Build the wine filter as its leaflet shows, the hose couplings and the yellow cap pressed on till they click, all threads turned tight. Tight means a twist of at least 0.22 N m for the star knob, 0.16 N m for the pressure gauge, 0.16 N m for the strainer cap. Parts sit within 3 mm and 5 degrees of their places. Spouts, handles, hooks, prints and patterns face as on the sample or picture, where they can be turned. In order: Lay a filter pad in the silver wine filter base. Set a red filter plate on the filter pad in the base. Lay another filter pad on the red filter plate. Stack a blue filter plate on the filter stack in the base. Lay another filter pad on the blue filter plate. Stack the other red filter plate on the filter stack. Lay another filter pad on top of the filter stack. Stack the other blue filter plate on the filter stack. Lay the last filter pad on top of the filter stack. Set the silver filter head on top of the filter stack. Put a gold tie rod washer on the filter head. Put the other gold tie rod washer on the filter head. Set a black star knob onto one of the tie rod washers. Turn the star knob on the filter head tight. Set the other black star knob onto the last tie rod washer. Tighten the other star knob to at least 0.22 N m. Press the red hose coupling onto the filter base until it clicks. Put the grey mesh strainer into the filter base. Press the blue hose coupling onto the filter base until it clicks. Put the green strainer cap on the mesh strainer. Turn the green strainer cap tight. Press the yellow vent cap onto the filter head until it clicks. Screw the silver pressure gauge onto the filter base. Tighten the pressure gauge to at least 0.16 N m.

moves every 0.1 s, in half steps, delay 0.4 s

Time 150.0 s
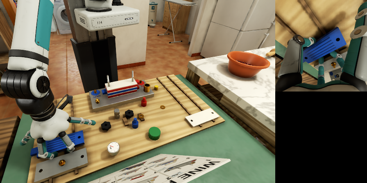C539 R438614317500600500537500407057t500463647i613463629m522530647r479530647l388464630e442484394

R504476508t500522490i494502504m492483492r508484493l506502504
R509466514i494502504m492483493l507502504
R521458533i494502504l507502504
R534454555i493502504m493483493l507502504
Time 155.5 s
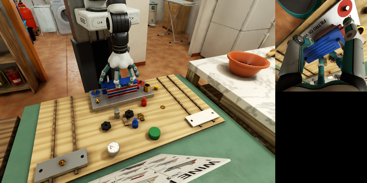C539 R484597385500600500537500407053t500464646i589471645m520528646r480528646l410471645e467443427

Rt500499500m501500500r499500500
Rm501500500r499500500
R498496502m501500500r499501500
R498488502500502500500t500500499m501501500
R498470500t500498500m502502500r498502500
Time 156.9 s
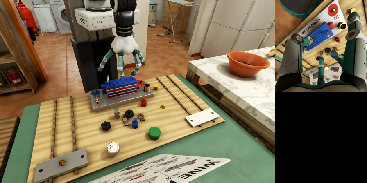C539 R491578383500600500537500407064t500459647i601467639m523532647r477532646l398467637e465435439

R599516462i502499498
R597524464i504499496
R595530464
R595532464
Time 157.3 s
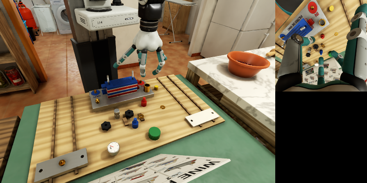C539 R512573374499600500537500407065t500459647i609464632m524533646r476533646l388463630e474439436

R593538464
R591542464
R589546467
R585550467
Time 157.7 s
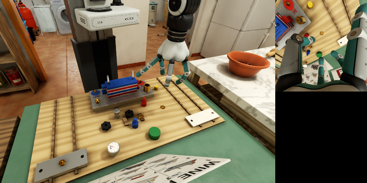C539 R535579366499600500537501407065t500459647i610464631m524533646r476533646l387463629e486451428

R579556469
R571560471
R551556480
R532546487
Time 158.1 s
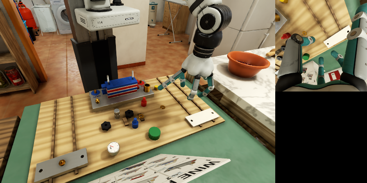C539 R555588358499600500537501407065t500459647i610464631m524533646r476533646l387463629e499469421

R514528493
R504514498
hold
hold
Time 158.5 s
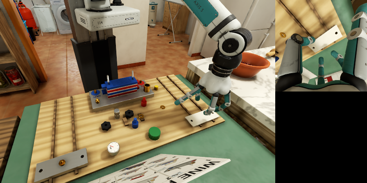C539 R571601352499600501537501407065t500459647i610464631m524533646r476533646l387463629e508492417

R496498500
hold
hold
hold
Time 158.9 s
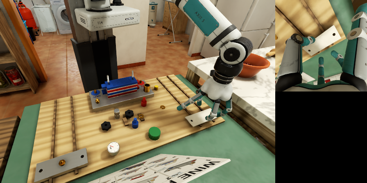C539 R574606351500600500537500407065t500459647i610464631m524533646r476533646l387463629e509498416

R496506500
R496516500500498500500
R496534500
R496544500500498500500
R498536498
R498520500
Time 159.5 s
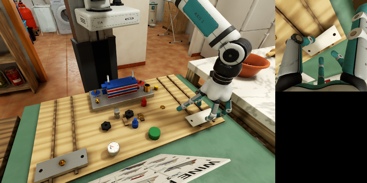C539 R573607351500600500538500407065t500459647i610464631m524533646r476533646l387463629e509498416

R496508502
hold
Rm501500501
hold
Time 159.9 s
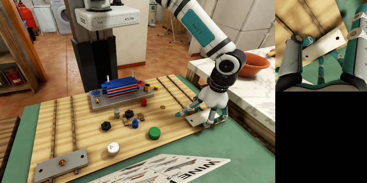C539 R573615350500600500539500408065t500459647i610464631m524533646r476533646l387463629e509505415

Rt500502500i502499498m501499501r501499500
Rt500505500m499496500r503496500
Rt500503499m499498499r501498499
Rt500506498i500500499m497495498r503496498l502501502
Rt500509497i496501503m495493498r504494498l505502505
Ri494502505l507502506
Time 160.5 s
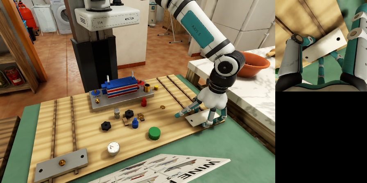C539 R573616350500600500539500408063t500461647i610464631m523532647r477532646l387463629e509506415

R496496500i495502504l507502506
R498492500i497501502m497494498r503494498l506502505
R496486500i499501501l506502505
R492476502m498494498
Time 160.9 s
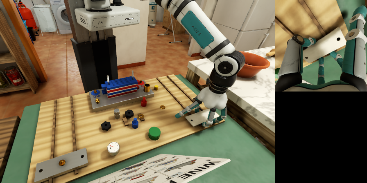C539 R573616351500600500539500408057t500464646i606465635m521530646r479530646l390464632e509506415

R482468507
R460462514i500499500
R439460522
R419456531
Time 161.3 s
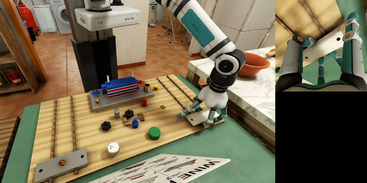C539 R573614351500600500539500408056t500464646i599468641m520530646r479529646l398467639e509505415

R407454536
R403452536
R401454538
R401454538
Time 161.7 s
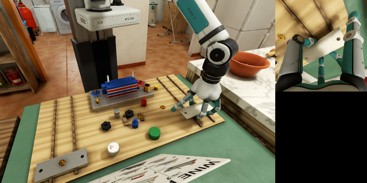C539 R563607354500600500539500408056t500464646i600467640m520529646r479529646l400467640e506489416

R401456538
R401456538i500501500m498494498r502494499
R399458538
R399460538
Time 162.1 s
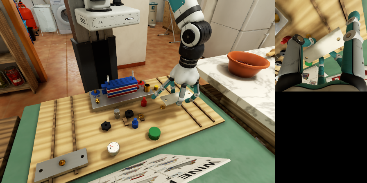C539 R542596362500600499539499408056t500464646i600467640m520529646r479529646l400467640e496467420

R399462538i498500501
R399464538502502500500
R399466538i497501502r501494498
R399474538
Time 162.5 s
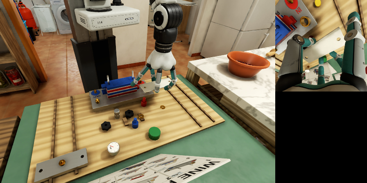C539 R521587371500600500539499408056t500464646i599468640m520529646r479529646l400467640e483450426

R405482536500500502500
R423498529
R443512520
R468516511
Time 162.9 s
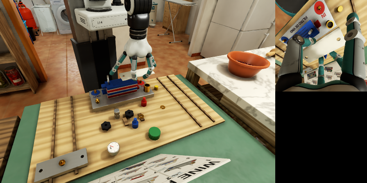C539 R499580379501600500538500407056t500463646i597468642m520529646r479529646l400467640e470439435

R488512504
Rm499493498
hold
hold
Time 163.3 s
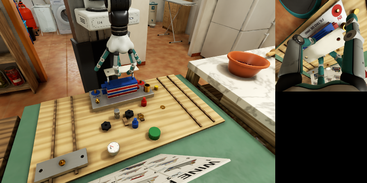C539 R484580385501600500538500407056t500463646i596469642m520529646r479529646l400467640e462434439

R500502502
R500508502500498500500
R498512502
R498516502
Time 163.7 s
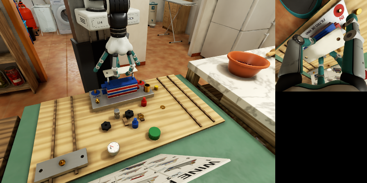C539 R484582385500600500538500407056t500463646i596469642m521529646r479529646l400467640e462435438

R498524500
R498532500
R498534502
R498530502
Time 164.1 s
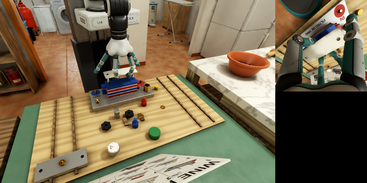C539 R484584385500600500539500408056t500463646i596469642m521529646r479529646l400467640e463435437

R498520500
R498512502
hold
hold
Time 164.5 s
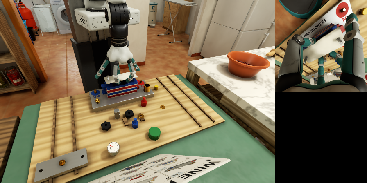C539 R484591385500600500539500408056t500463646i596469642m521529646r479529646l400467640e465439432

hold
R498502500
R498506500
R498508500
R498508502
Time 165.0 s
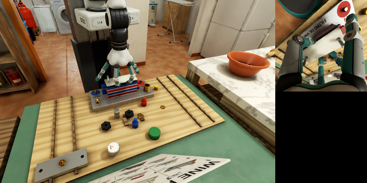C539 R484593385500600500539500408056t500463646i596469642m521529646r479529646l400467640e466441430

hold
hold
hold
Rt500504498m500497499r501497499
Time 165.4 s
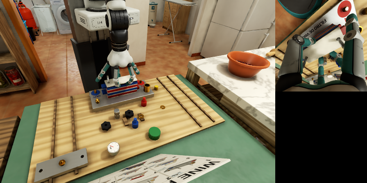C539 R484595385500600500539500408056t500463646i596469642m521529646r479529646l400467640e466442429

R500500500500498500500t500499500m500499500r501500500
Rm500501500r500501500
R498498502m501501500r499501500
R498494502t500499500
R498488500500502500500m501501500r499501500
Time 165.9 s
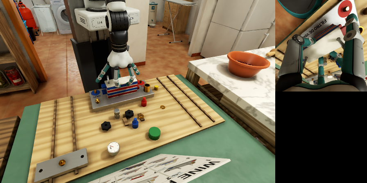C539 R484595385500600500539500408057t500463646i596469642m521529646r479529646l400467640e467442428

R498472500t500499500m501501500r499501500
R498456498i501500499l499500499
R494438490i509497494m501501500r499501500l494498495
R487426476i510497493m501501500r499501500l492498494
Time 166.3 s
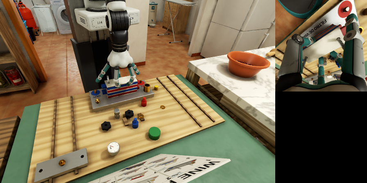C539 R484595385500600500539500408060t500461646i596469642m522531646r478530646l400467640e467442428

R476430451t500499500i509497493l491497492
R465448427r499501500l493498494
R459472412i504498496
R456492408i505498496
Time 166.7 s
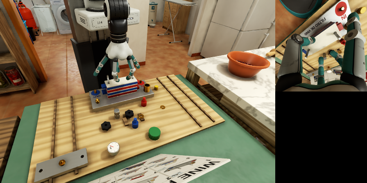C539 R483584384500600500539500408062t500460646i601467639m523532646r477531646l397466637e464437435

R458508406l496499496
R458518408
R458526410498502500500i504499496l496499496
R459530412i504499496l498499498
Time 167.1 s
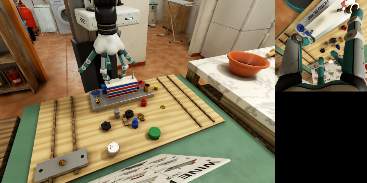C539 R476575367500600501539500408064t500459647i604466637m523532646r476532646l390465632e459436435

R459534412
R459536414i505499496l496498496
R461540415l497499497
R463542415i503499497
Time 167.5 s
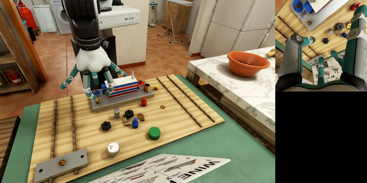C539 R466579346500600501538500407064t500459647i608465633m523532646r476532646l390465632e456445421

R463544415i503499497
R463544417
R463546421
R467544427i503499497
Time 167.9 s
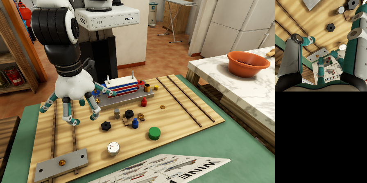C539 R458588327500600501538501408064t500459647i611464631m523532646r476532646l388463630e452459407

R474536443
R482526459
R491514476i503499497
R496506490
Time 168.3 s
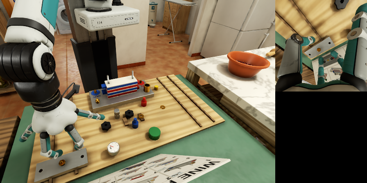C539 R449599309500600501538501408064t500459647i611464631m523532646r476532646l387463629e448479396

hold
hold
Ri502499498
R500498502
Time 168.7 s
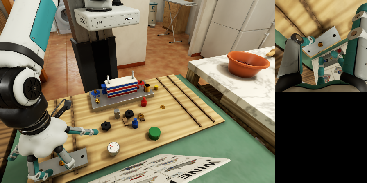C539 R446604300500600501538500407064t500459647i611464631m523532646r476532646l387463629e446495391

Ri501499499
R500506502
R500516502
R500532502500502500500
R500542500
R500536500
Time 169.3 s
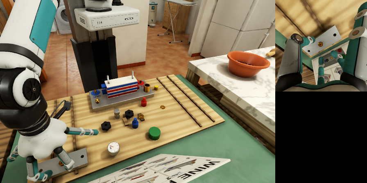C539 R446605300500600500538500407064t500459647i613463629m523532646r476532646l387463629e446495391

R500520502
R500506504
R500500504
hold
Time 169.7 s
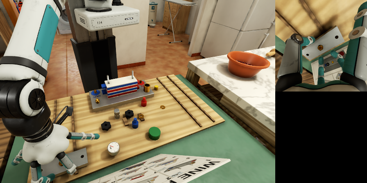C539 R446611300500600500537500407064t500459647i613463629m523532646r476532646l387463629e446501390

hold
hold
hold
R502496504
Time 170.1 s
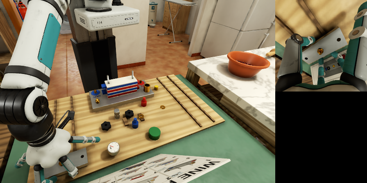C539 R446614300500600500537500407064t500459647i613463629m523532646r476532646l387463629e446504390

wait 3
Rt500503500m499498500r502498500
Rt500505500m498496500r504495500
Rt500505500r505493500
Rt500505500m500499500r499501500
Rt500508497i499501501m496495498r503496498l502501502
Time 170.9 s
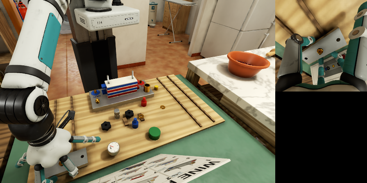C539 R446614300500600500537500407064t500459647i613463629m523532646r476532646l387463629e446503390

Rt500515493i496502504m492489495r507489495l506502505
Rt500521490i493502506m489484492r511483492
Rm490484493r510484493l506502505
R500494502t500521491i494502505m492484494l506502505
R500490502i494502505m493484494r507484494l506502505
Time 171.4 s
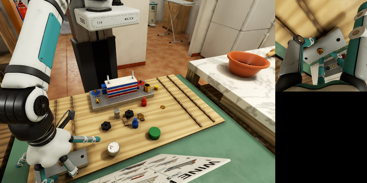C539 R446614300500600500537500407058t500464647i613463629m522530646r478531646l387464629e446503390

R502480504i494502505m494484494l506502504
R502468508r506484494l506502504
R509462524l507502504
R520462547m495484494r505483494l507502504
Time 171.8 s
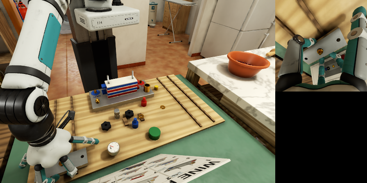C539 R446614300500600500537500407053t500465646i606465635m518529645r482529645l395466635e446503390

R531460569m495483494l507502504
R537458585
R540456593m496483494l504501502
R540454595
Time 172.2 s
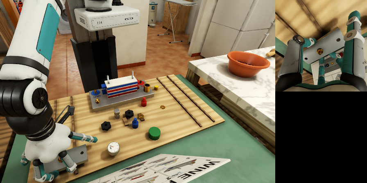C539 R447610302500600500537500407053t500465646i600467640m518529645r482529645l402468641e447496391

R540456595r504483494l502501501
R540458595
R542458594
R542458594
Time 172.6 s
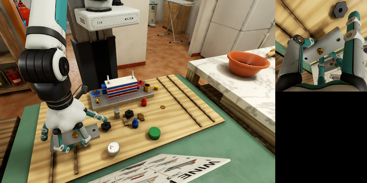C539 R454601319500600499537499407053t500465646i600467640m519529645r481529646l409470644e451474398

R540460597m497483494r503482494
R540460597
R540462597
R542464594
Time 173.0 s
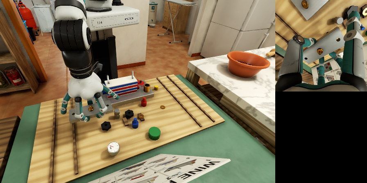C539 R463592339500600499537499407053t500464646i600467640m519528645r481528646l410471645e455456410

R540468595
R540472593m498482494r502482493
R535480583
R527492565
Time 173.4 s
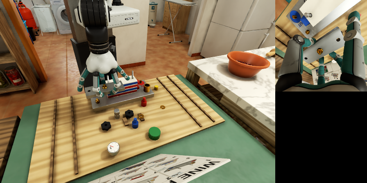C539 R473584360500600499537499407053t500464646i600467640m519528645r481528646l411471645e459443424

R516500541
R507504520
R500504506m499483494r501482494
hold
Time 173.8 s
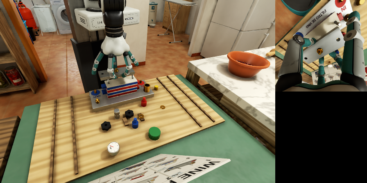C539 R482579380500600499537499407053t500464646i600467640m519528645r481528646l411471645e461435438

hold
hold
Rm500483495r500483494
hold
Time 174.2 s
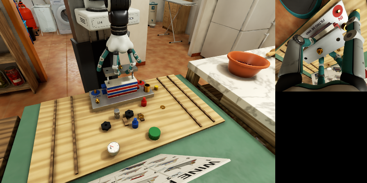C539 R484580386500600500537500407053t500464646i600467640m519528645r481527645l411471645e462434440

hold
R498498500
hold
Rm501483494
R498496500
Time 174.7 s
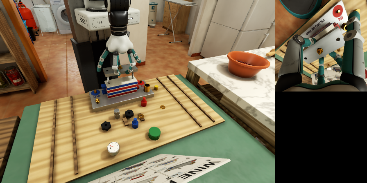C539 R484580386500600500537500407053t500464646i600467640m519528646r481527645l411471645e462434440

hold
R498498500500498500500t500523490m502483495r499482495
R500502500
R500508500
R498512500
R498520502
R498528502r498482494
